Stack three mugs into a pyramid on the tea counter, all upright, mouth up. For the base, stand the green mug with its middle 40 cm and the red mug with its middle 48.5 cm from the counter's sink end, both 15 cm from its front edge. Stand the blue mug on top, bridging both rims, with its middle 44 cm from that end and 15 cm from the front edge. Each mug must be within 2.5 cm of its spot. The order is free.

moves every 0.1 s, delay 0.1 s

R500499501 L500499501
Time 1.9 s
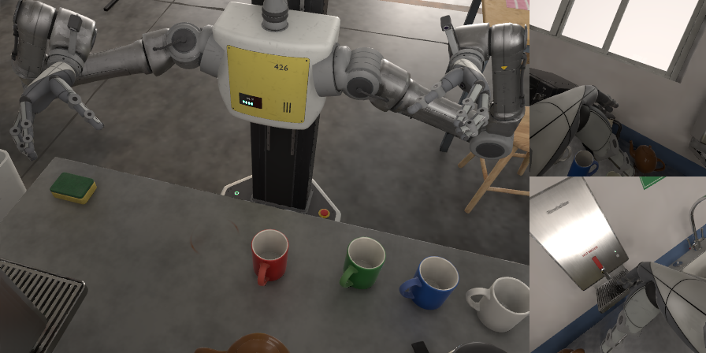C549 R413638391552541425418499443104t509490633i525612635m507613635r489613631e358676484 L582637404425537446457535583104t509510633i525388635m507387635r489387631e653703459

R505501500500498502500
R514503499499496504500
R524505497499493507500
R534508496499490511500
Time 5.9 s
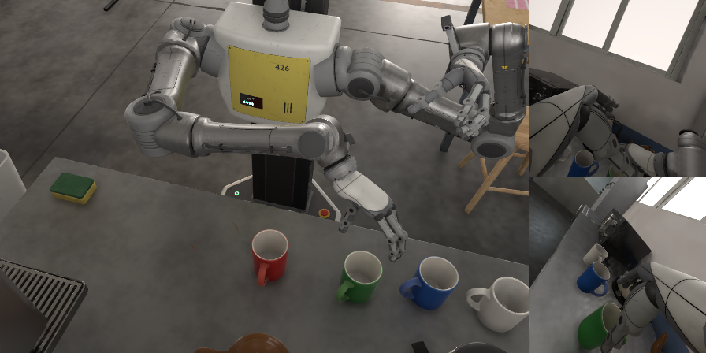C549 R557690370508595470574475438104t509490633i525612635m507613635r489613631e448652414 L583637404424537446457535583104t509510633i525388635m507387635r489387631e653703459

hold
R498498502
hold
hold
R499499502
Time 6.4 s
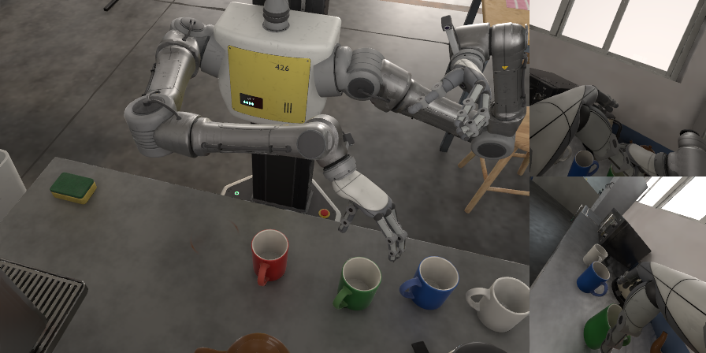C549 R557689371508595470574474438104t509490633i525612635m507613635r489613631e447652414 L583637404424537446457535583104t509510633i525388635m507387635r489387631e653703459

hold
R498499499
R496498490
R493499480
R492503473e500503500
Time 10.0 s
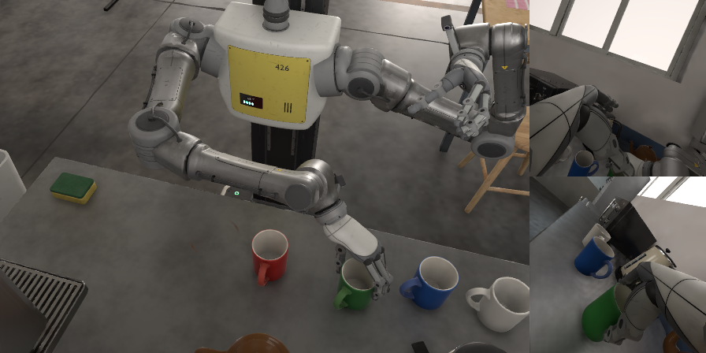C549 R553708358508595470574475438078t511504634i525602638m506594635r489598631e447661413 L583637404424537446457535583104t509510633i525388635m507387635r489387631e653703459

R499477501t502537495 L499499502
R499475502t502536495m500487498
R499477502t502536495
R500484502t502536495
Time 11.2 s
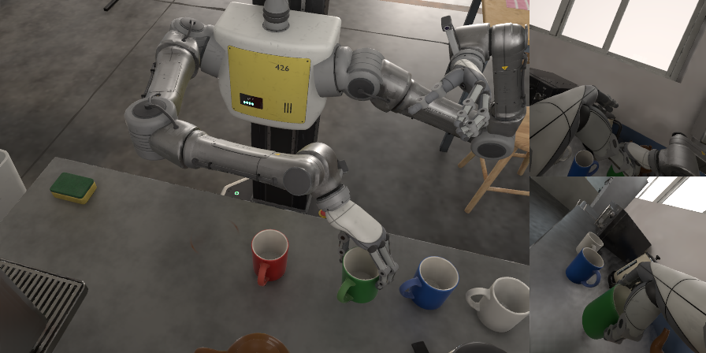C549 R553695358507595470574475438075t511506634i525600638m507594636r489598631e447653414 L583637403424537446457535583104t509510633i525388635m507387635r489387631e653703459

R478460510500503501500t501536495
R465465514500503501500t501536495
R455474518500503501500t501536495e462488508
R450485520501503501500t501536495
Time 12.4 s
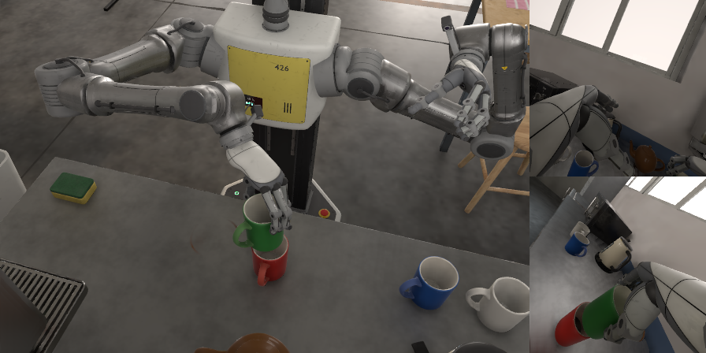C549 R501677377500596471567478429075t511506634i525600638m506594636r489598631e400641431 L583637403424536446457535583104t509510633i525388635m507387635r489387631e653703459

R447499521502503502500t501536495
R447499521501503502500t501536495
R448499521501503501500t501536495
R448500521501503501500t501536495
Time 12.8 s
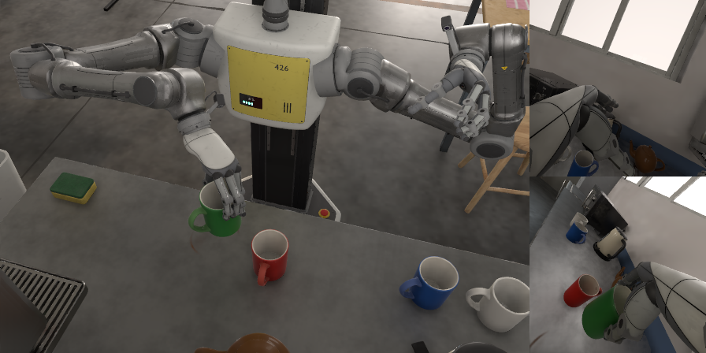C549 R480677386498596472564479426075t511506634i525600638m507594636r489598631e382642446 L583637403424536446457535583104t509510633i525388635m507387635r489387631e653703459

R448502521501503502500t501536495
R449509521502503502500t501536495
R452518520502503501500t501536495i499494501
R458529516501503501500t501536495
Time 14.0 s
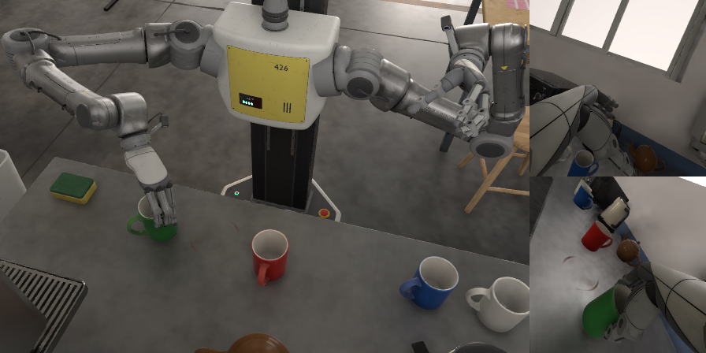C549 R443706400493596474558483420075t511507634i525601638m507596636r489598631e359655481 L582637404424537446457535583104t509510633i525388635m507387635r489387631e653703459

Rt500534495
Rt500534495
Rt500534495
Rt499524498i499495501m500490499
Rt500507500i500499500m500497500
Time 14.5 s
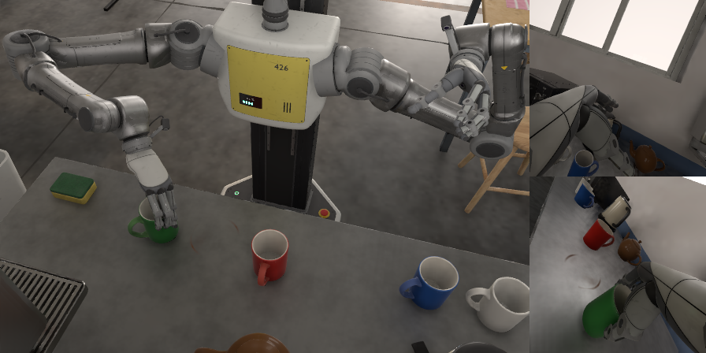C549 R443707400493596474558483420075t511507634i525601638m507596636r489598631e359656480 L582637404425537446457535583104t509510633i525388635m507387635r489387631e653703459

R500500501t500499500i501500500m500501500
Ri501500500r500501500
R499500501m500501500r500502500
Rt500501500m500501500
Rt500498500i499500500m500503500r500504500
Rt499492500i499504499m500509500r500508500
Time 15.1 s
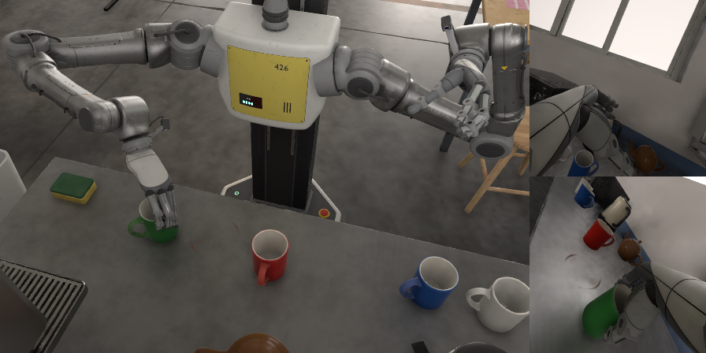C549 R443707400493596474558483420079t511504634i526602638m507598636r489599631e359656480 L583637404425537446457535583104t509510633i525388635m507387635r489387631e653703459

Rt498486499i499508498m500512500r500510500
Rt498487499i499510497m500512500r500508500
Rt499493499r500506500
Rt500498500i500503499
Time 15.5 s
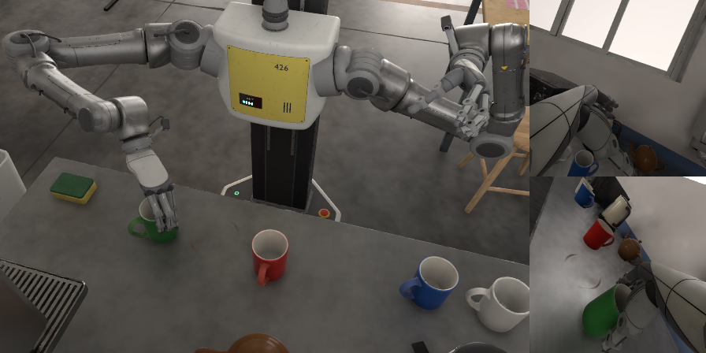C549 R443708400493596474558483420102t509491633i525609636m507610636r489610631e359656480 L582637404425537446457535583104t509510633i525388635m507387635r489387631e653703459

hold
Ri501502499
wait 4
R500500501
hold
hold
R500497501
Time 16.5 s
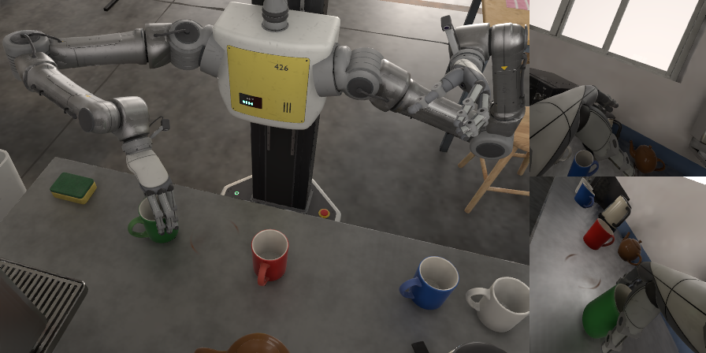C549 R443708400493596474558483420104t509489633i525608636m507613636r489613631e359657480 L583637404425537446457535583104t509510633i525388635m507387635r489387631e653703459

R500488501
R500476501
R501463501
R504456500
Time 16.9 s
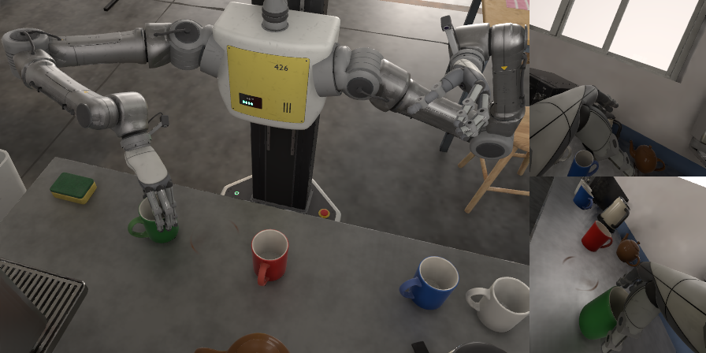C549 R443703400493596474558483420104t509489633i525607636m507613636r489613631e360654481 L582637404425537446457535583104t509510633i525388635m507387635r489387631e653703459

R514460496
R525469491500498499500
R539480485499496499500e518492459
R548489482499494498500
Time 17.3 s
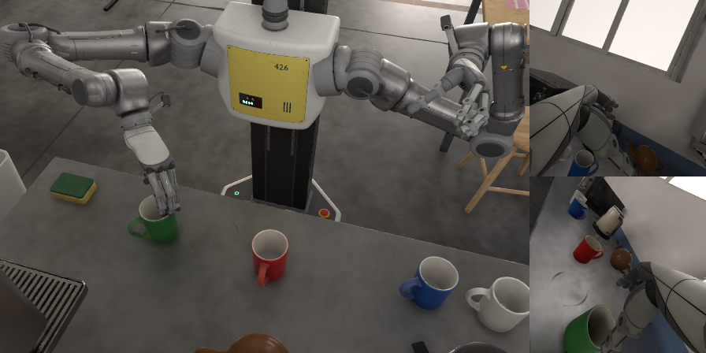C549 R448687398494596474559483421104t509489633i525607636m507613636r489613631e363648475 L582637404425537445457535583104t509510633i525388635m507387635r489387631e653703459

R553495481499494498500
R553499481498494498500
R553499481498493498500
R552500481498493498500
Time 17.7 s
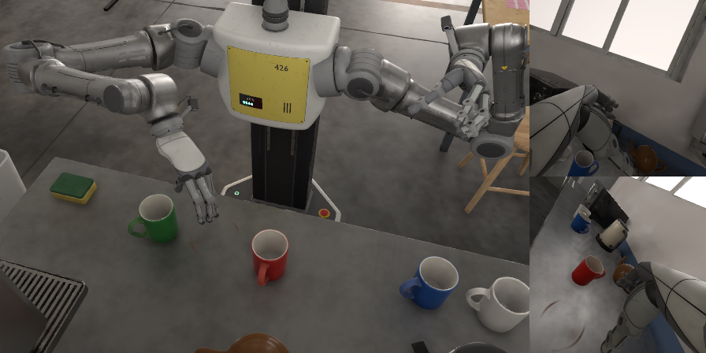C549 R470684389498596473565481426104t509489633i525607636m507613636r489613631e374648454 L583637403425537446457535583104t509510633i525388635m507387635r489387631e653703459

R552500481498494497500
R552501481498494497500
R549503482498494498500
R543507484497494498500
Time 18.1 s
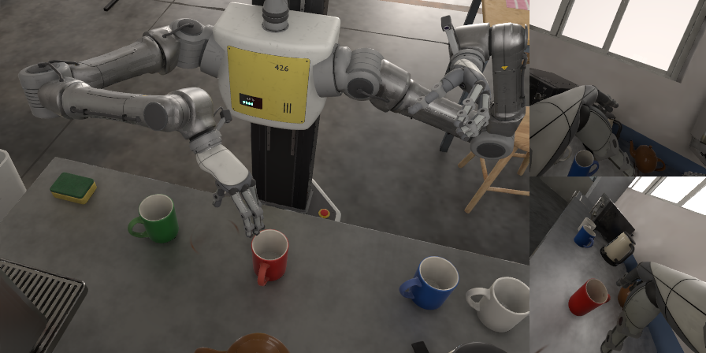C549 R492685381503596472571478433104t509489633i525607636m507613636r489613631e390649436 L583637404425537445457535583104t509510633i525388635m507387635r489387631e653703459

R530510489498496498500
R517512494498497498500
R506508499
R501503501
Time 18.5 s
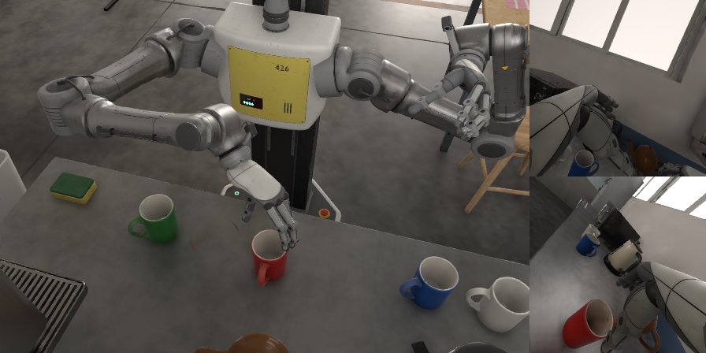C549 R507689375507595471574476438104t509489633i525607636m507613636r489613631e400653428 L583637403425537446457535583104t509510633i525388635m507387635r489387631e653703459

hold
hold
R499508501
R499517501
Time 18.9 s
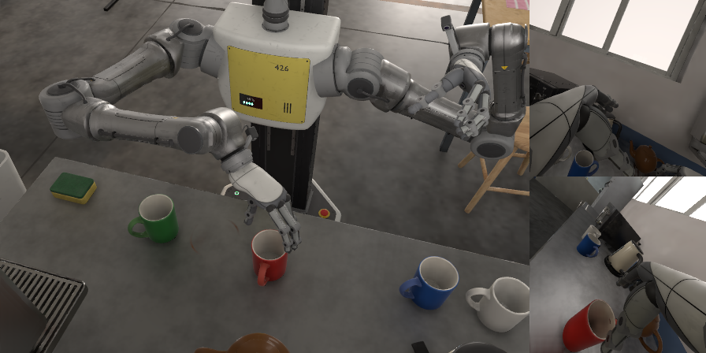C549 R507689375507595470575475438104t509489633i525607636m507613636r489613631e401654428 L583637404425537446457535583104t509510633i525388635m507387635r489387631e653703459

R498525500
R498528501
R499527501
R500522501
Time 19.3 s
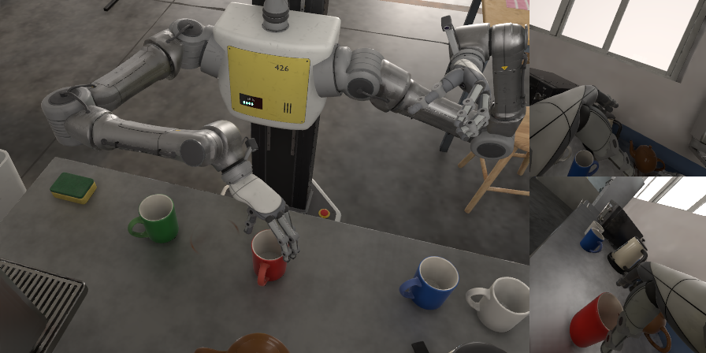C549 R507699375507595470575475438104t509489633i525607636m507613636r489613631e400659428 L583637403424537446457535583104t509510633i525388635m507387635r489387631e653703459

R499518501
R499514502
R499508501
hold
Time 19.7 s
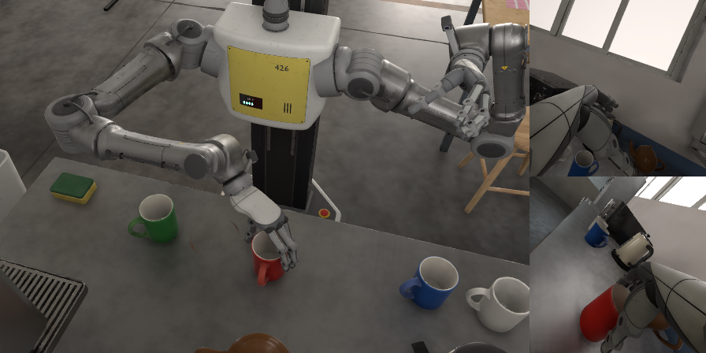C549 R507707375507595470575475438104t509489633i525607636m507613636r489613631e400664427 L583637404424537446457535583104t509510633i525388635m507387635r489387631e653703459

R499499501i500506498
hold
Ri500506498
Ri500503499
Rt501506501i500498500m499496500r500497500
Rt501508501i500496500m499495499r500495500
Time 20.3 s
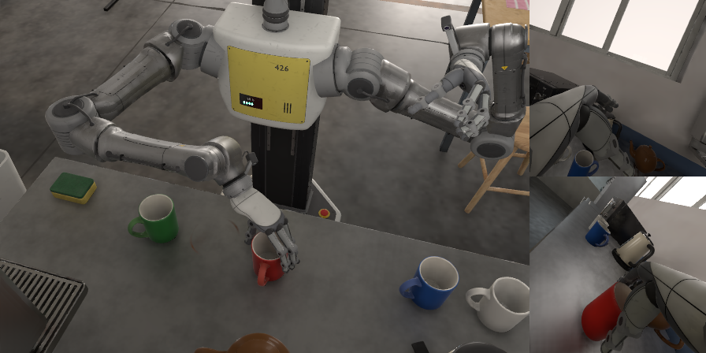C549 R507708375507595470575475438104t509489633i525612635m507613636r489613631e400665427 L583637404424537446457535583104t509510633i525388635m507387635r489387631e653703459

Ri500498500
Rt501504500i500506498m500496500r500495500
Rt501504500m500494500r500495500
Rt501504500r500495500
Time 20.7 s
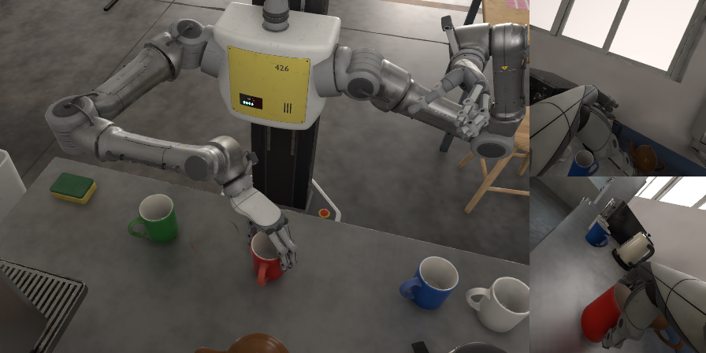C549 R507708375507595470575475438093t510498634i524606637m506608635r489607631e400665427 L583637404424537446457535583104t509510633i525388635m507387635r489387631e653703459

Rt501504500m500495500r500495500
Rt501504500m500495500r500495500
Rt500499500m500495500r500495500
Rt500499500m500495500r500495500
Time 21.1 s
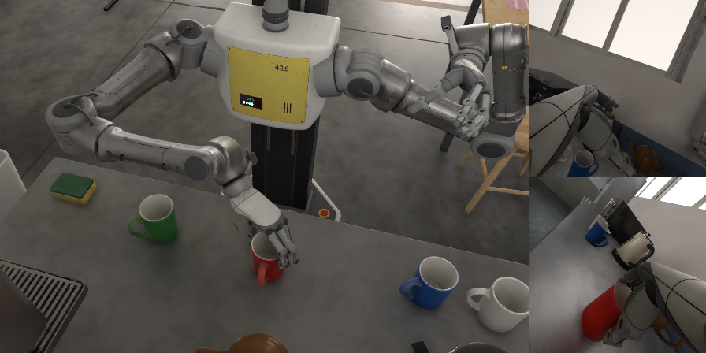C549 R507708375507595470575475438086t511502634i524609636m506600635r489600631e400665427 L583637404424537446457535583104t509510633i525388635m507387635r489387631e653703459

Rm500495500r500495500
Rm500495500r500495500
Rt500506500i500501500m500499500r500503500
Rt501520500i500493502m500495500r500505500
Rt502532498i500485503m500491499
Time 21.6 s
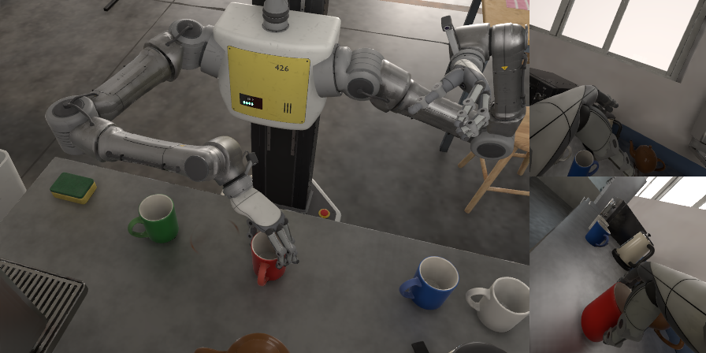C549 R507708375507595470575475438083t511503634i524609636m506596635r489596631e400665427 L583637404424537446457535583104t509510633i525388635m507387635r489387631e653703459

Rt501534497i499483503m500487499
Rt502534496i499484502m500484498
Rt502535496r500498500
R500496501t502535495i499489501
R500489501t502535495
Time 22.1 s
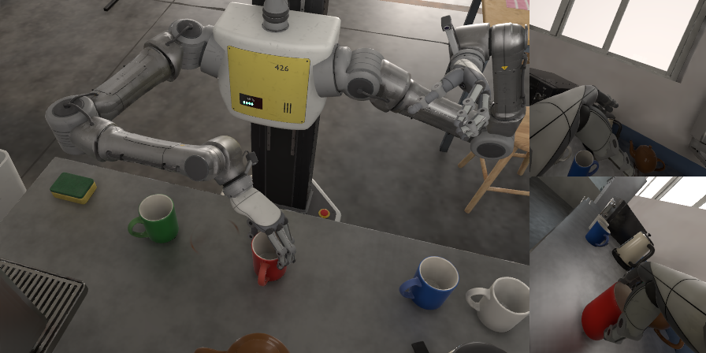C549 R507708375507595470575475438076t511506634i525600638m506596635r489599631e400665427 L583637404424537446457535583104t509510633i525388635m507387635r489387631e653703459

R499481501t501535495i499492501m500484498
R499476502t501534495
R499476502t501534495
R500480502t501534495
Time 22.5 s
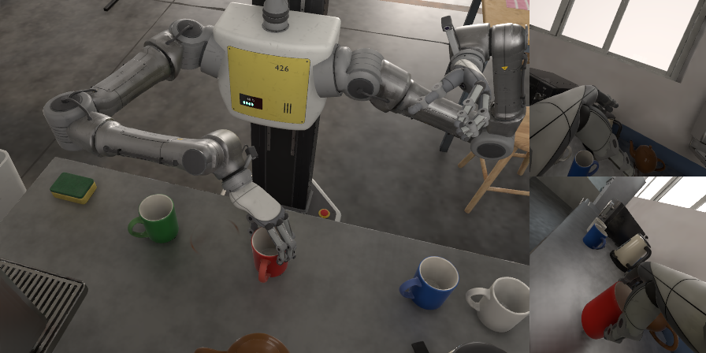C549 R507702375507595470575475438075t511507634i524600638m507596636r489597631e400661428 L583637403424537446457535583104t509510633i525388635m507387635r489387631e653703459

R500487501t501534495i500490501
Rt501534495
Rt501534495i500491501
Rt501534495
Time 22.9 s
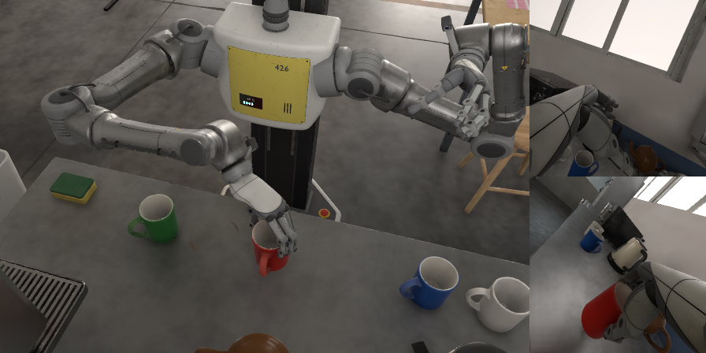C549 R507697375507595470575475438075t511507634i525600637m507596636r489597631e400658428 L583637403424537446457535583104t509510633i525388635m507387635r489387631e653703459

R499498502t501534495
Rt501534495
Rt501534495
R499498502t501534495
Rt501534495
Rt501534495
Rt501534495
Rt501534495
R498498502t501534495
R490498506500504500500t501534495
R481498510500508500500t500534495
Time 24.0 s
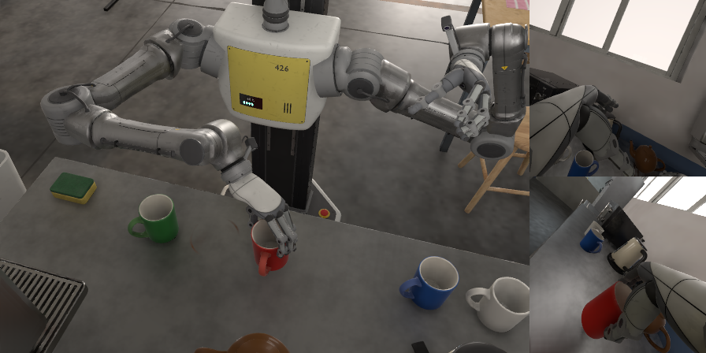C549 R506697375507595470575475438075t511507634i525600637m507596636r489597631e400658428 L583637403424537446457535583104t509510633i525388635m507387635r489387631e653703459

R470497514500512501500t500534495
R463497518500515501500t500534495i499492501
R458497520500518501500t500534495
R456498521500519502500t500534495
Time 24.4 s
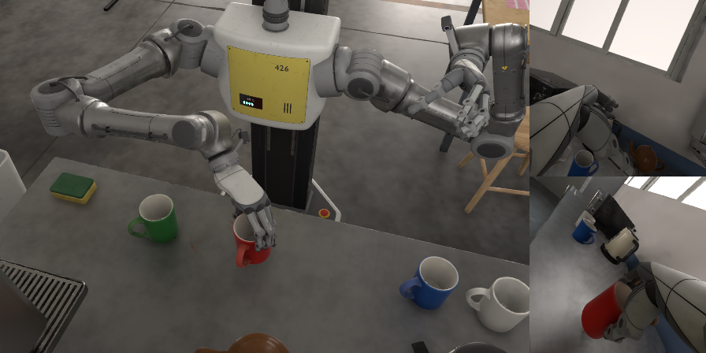C549 R495697380502595469564475427075t511507634i525600637m507597636r489597631e392655433 L583637404424537446457535583104t509510633i525388635m507387635r489387631e653703459

R456499521500519502500t500534495
R456500520500518502500t500534495
R457505519500515502500t500534495
R461509518500510502500t500534495
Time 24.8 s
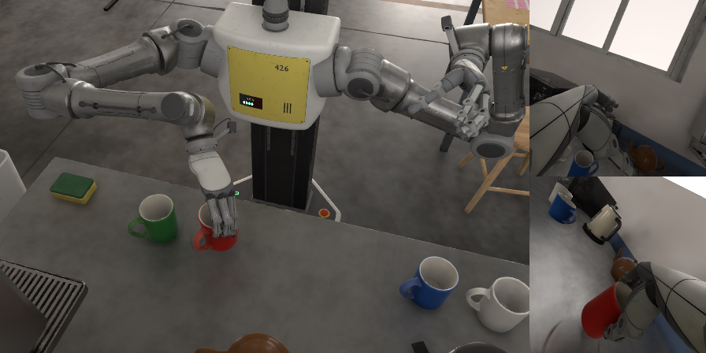C549 R476697388493595470542475413075t511507634i525600637m507597636r489597631e383652442 L583637404424536446457535583104t509510633i525388635m507387635r489387631e653703459

R472513513t500534495
R485513508501502501500t500534495
R494508504t500534495
Rt500534495
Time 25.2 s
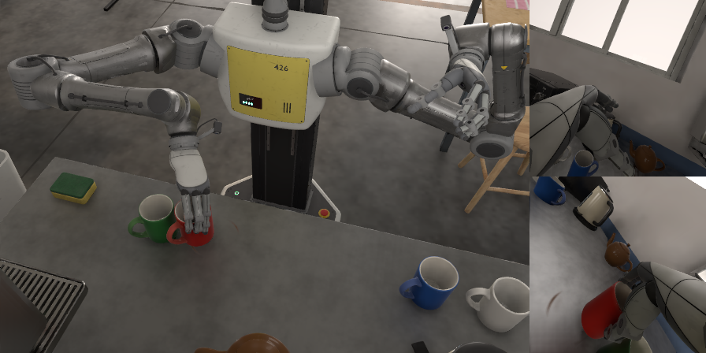C549 R464702393489595470535476409075t511507634i525600637m507596636r489597631e376653450 L582637404424537446457535583104t509510633i525388635m507387635r489387631e653703459

R500499501t500534495
Rt500534495
R499500501t500534495
R498504502t500534495i500493501
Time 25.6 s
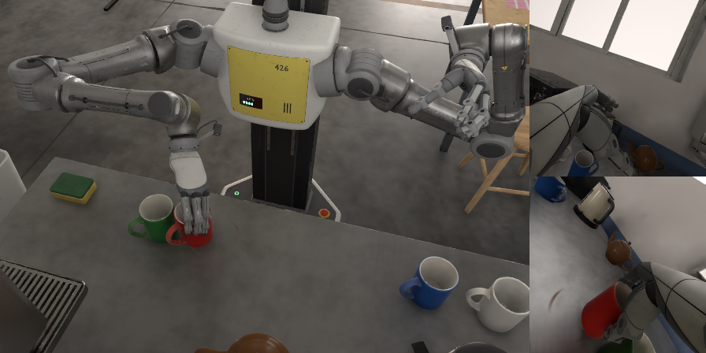C549 R464703393488595471534476409075t511507634i525600637m507597636r489597631e376654450 L583637404424537446457535583104t509510633i525388635m507387635r489387631e653703459

R497510503t500534495
R496512503t500534495
R496510503t500534495
R498505503499500500500t500534495
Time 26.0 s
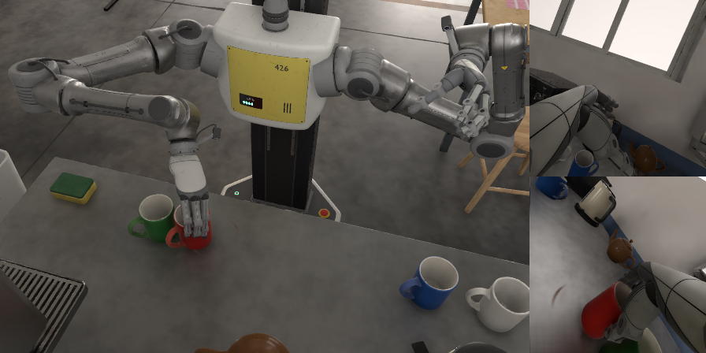C549 R463707393488595471534477409075t511507634i525600637m507597636r489597631e375656451 L583637404424537446457535583104t509510633i525388635m507387635r489387631e653703459

Rt500534495
Rt500533495
Rt500533495
R499500501t499525497i500494501m499487498
Rt500509500i500498501m500495500
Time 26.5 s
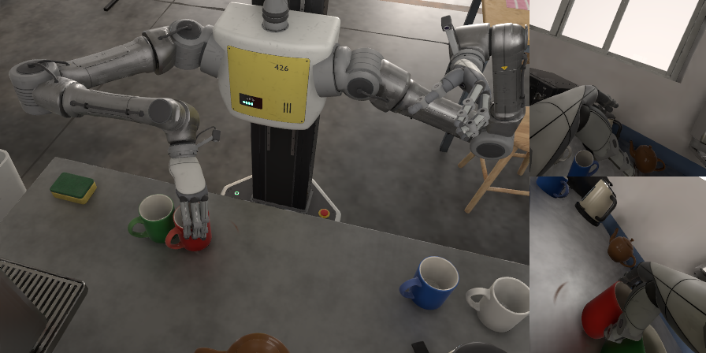C549 R463708394488595471534476409075t511507634i525600637m507597636r489597631e374657451 L583637404424537446457535583104t509510633i525388635m507387635r489387631e653703459

Rt500499500i500500501m500500501
Ri500499500m500501500r500501500
Ri500497501r500502500
Rt500501500i500498500
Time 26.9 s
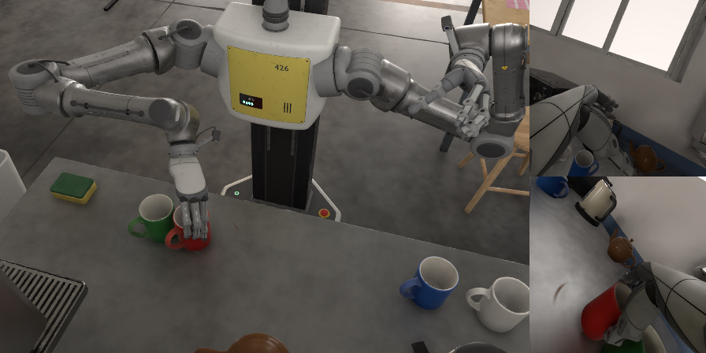C549 R463708394488595470534476409082t511503634i525604637m507598636r489597631e374657451 L583637404424537446457535583104t509510633i525388635m507387635r489387631e653703459

Rt500500501i499500500m500503500r500504500
Rt499495500i499503499m500508500r500508500
Rt498489499i499507498m500511500r500510500
R499501501t498487498i500509498m500511500r500509500
Rt499492499i500509497r500507500
Ri500504499
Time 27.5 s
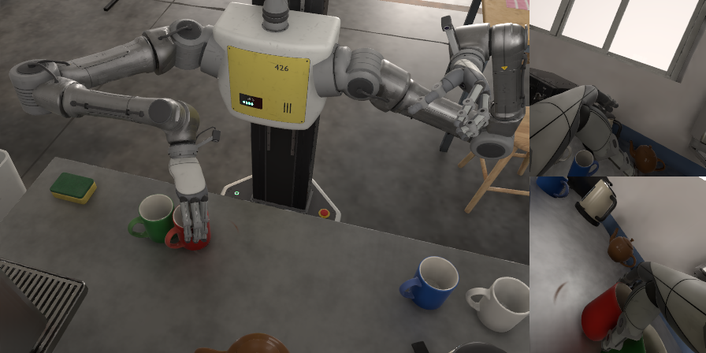C549 R463709394488595470534476409101t509492633i524609636m507610636r489609632e374657451 L583637404424537446457535583104t509510633i525388635m507387635r489387631e653703459

hold
hold
Ri500499500
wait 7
R500489501 L500503497501500496500
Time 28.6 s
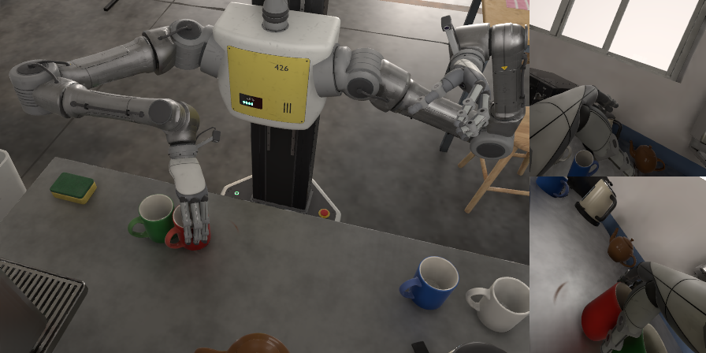C549 R463709394488595470534476409104t509489633i525612634m507612636r489613632e374657451 L583637404424537446457535583104t509510633i525388635m507387635r489387631e653703459

R500476501 L500507491502501492500
R499464501 L501511485503501488500
R497458502 L502514481503501484500
R491457508500501500500 L502516479504501482500
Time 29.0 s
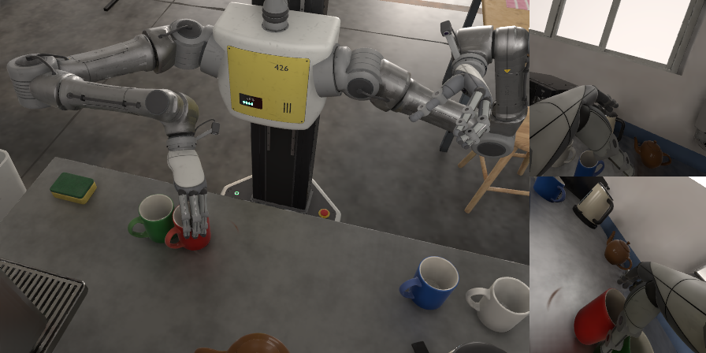C549 R463700394488595470534476409104t509489633i525613634m507613636r489613632e375652452 L583641400428546447462537585104t509510633i525388635m507387635r489387631e654701459

R482461516500503500500 L501518478504502481500
R472470525500507500500 L501518477504502481500
R464478531500511500500 L501517477504501481500
R460484535501514500500 L501518477504501481500
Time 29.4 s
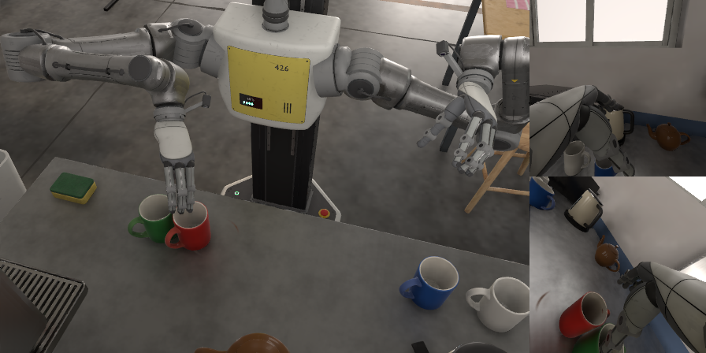C549 R456684399487595471530475408104t509489633i525613634m507613636r489613632e371642462 L585649390442566453475540588104t509510633i525388635m507387635r489387631e656695459

R459487536501515500500 L500518477505501481500
R458489536501516500500 L501518476504501481500
R458490535501516501500 L501519477504501481500
R458489535500516501500 L501520477504501481500
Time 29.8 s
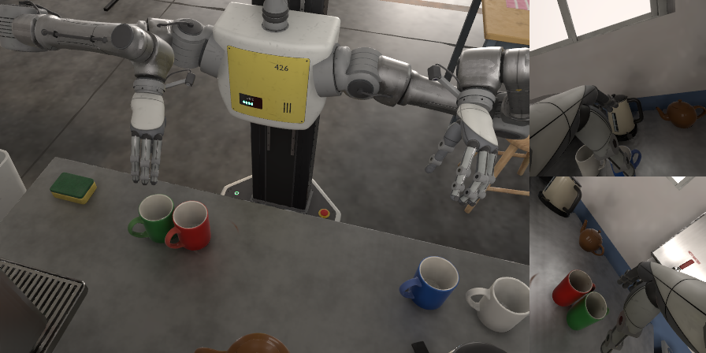C549 R439679414482595474510476404104t509489633i525613634m507613636r489613632e363637482 L586658379462583459488539591104t509510633i525388635m507387635r489387631e658684458

R458489536500517501500 L500520478504501481500
R458489536501517500500 L500520478504501481500
R458489536501517500500 L500521479504501480500
R457489536501516500500 L499523479504502481500
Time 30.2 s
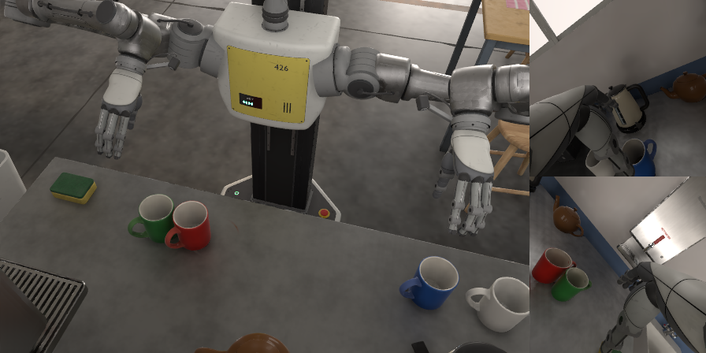C549 R421674428476595479487475404104t509489633i525613634m507613636r489613632e360634506 L588668370485593466500534594104t509510633i525388635m507387635r489387631e658671455

R457490536501516501500 L499524480503502482500
R458489535501516501500 L500529480502501485500
R460489534500516500500 L501533482502501488500
R462489533500515500500e520503554 L501530488
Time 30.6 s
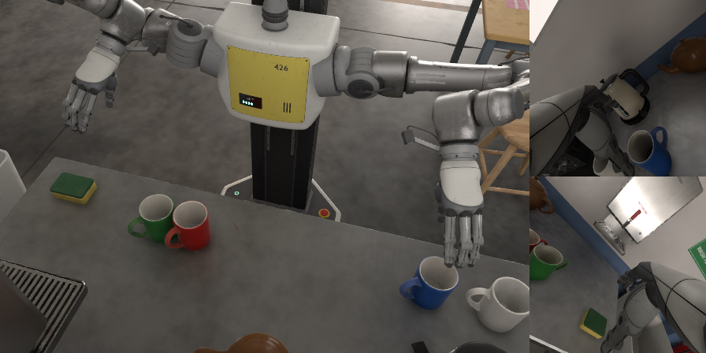C549 R404670443472595485466476409104t509489633i525613634m507613636r489613632e364633534 L589679361509596472510527596104t509510633i525388635m507387635r489387631e655653452

R465491530501514500500 L501522495500500498500
R474492523500511501500 L500512499
R482495516500507501500
R491497508
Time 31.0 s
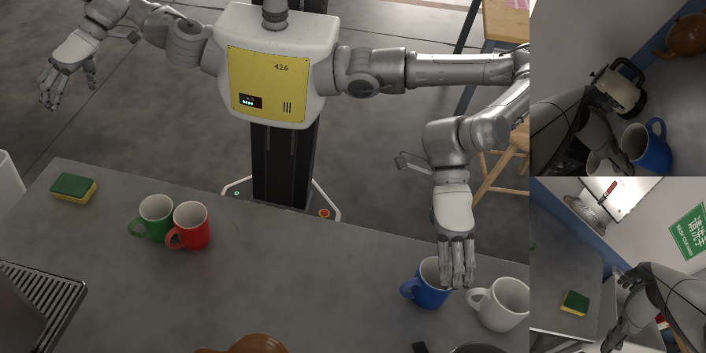C549 R389666455470595491449476418104t509489633i525613634m507613636r489613632e372634554 L589689357515595473513525596104t509510633i525388635m507387635r489387631e653645450

L500499501
R500500501500501500500
hold
R500499501
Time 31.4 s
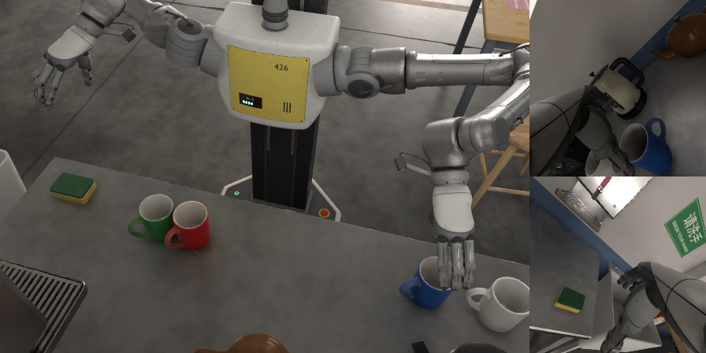C549 R387665457469595492446476419104t509489633i525613634m507613636r489613632e374634557 L589689357515595473513525596104t509510633i525388635m507387635r489387631e653645450

R500499501
hold
hold
L500498502
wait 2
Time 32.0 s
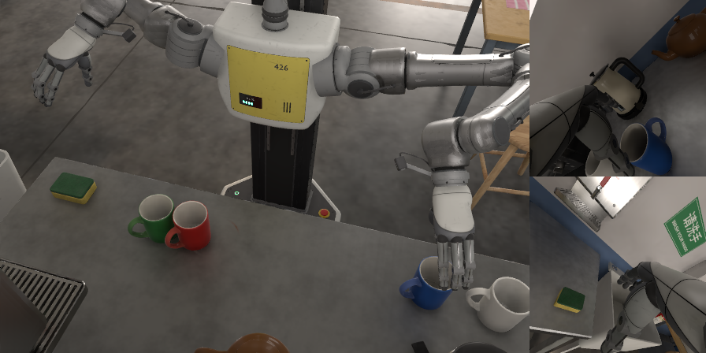C549 R387665457469595492446476419104t509489633i525613634m507613636r489613632e374634557 L589689357515595473512525596104t509510633i525388635m507387635r489387631e653646450

hold
L500507501
L501517501e499496500
L501526501e498493500
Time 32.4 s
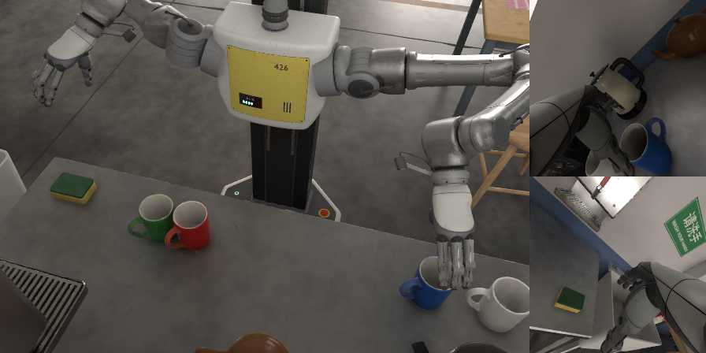C549 R387665457469595492446476419104t509489633i525613634m507613636r489613632e374634557 L589690357515595473512525596104t509510633i525388635m507387635r489387631e653646450

L500529501e495488497
L500527500e492482495
L500522500e490474495
L500518501e487474495
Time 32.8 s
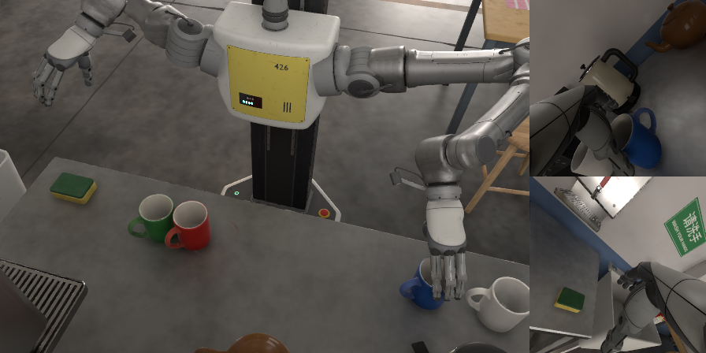C549 R387665457469595492446476419104t509489633i525613634m507613636r489613632e374634557 L589702357515595473513525596104t509510633i525388635m507387635r489387631e651641449

L499515502e488478494
L500508501e492488495
Le497494498
hold
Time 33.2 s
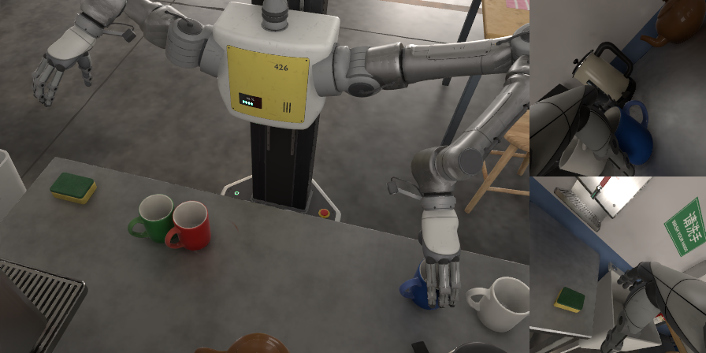C549 R387665457469595492446476419104t509489633i525613634m507613636r489613632e374634557 L589708357515595473513525596104t509510633i525388635m507387635r489387631e646632447

hold
Lt500498500i500502500m500502500r500502500
Lt501495501i500505501m500505500r500505500
Lt501494500i500506500m500505500r500505500
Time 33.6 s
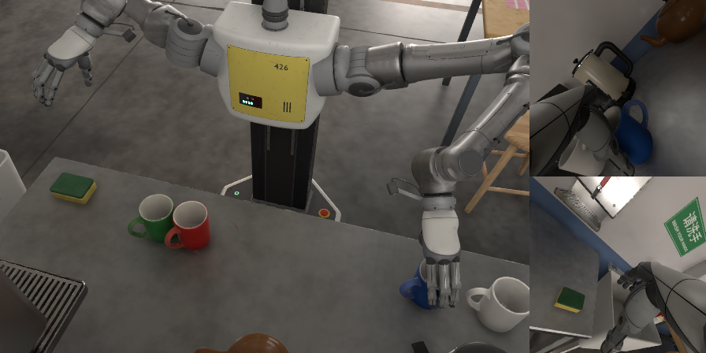C549 R387665457469595492446476419104t509489633i525613634m507613636r489613632e374634557 L589708357515595473513525596103t509508633i525390635m506389635r489388631e646632447

Lt501495500i500505500m500505500r500505500
Lt501496500i500504500m500505500r500505500
Lt501495500i500505500m500505500r500505500
Lt501494500i500505500m500505500r500505500
